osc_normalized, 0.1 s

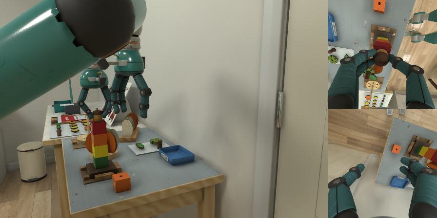R 472 -237 255, 0 0 -100, 0 100 0, 82, tips 0 -50 145, 12 49 147, -12 49 147. L 493 -12 210, 0 0 -100, -98 20 0, 23, tips 0 20 145, 12 -20 146, -12 -21 146. Base. Camera 130 -718 361, 68 71 -18, 72 -69 -2

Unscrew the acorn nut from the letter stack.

[0.000, 0.000, 0.000, 0.000, 0.000, 0.000, -0.30, 0.000, 0.000, 0.000, 0.000, 0.000, 0.000, 0.000, 0.000, 0.000, 0.001, -0.003, 0.000, 0.004, 0.001, 0.344, 0.87, 0.000, -0.010, -0.003, 0.000, 0.009, -0.004, 0.000, 0.006, -0.003, 0.000, 0.000, 0.000]
